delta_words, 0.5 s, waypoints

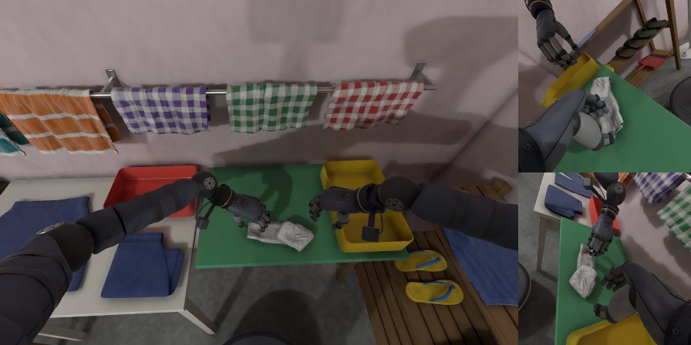R 182 581 312, 0 100 0, -85 0 53, 37, tips 15 21 124, 21 74 125, 4 73 125, -13 74 122, -28 76 109. L -19 680 343, 14 99 -3, -98 14 15, 38, tips 15 -20 124, 21 -73 125, 4 -73 125, -13 -74 121, -28 -76 109. Base. Head 0 50. Camera 1534, 0 77 64, 100 0 0

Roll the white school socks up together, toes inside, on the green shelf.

R right 0t500500500i500500500m500500500r500500500l500500500 L down 17 tipaway 0 close 1t499500500i500500500m500500500r500499500l500499500 B500500500 E501500
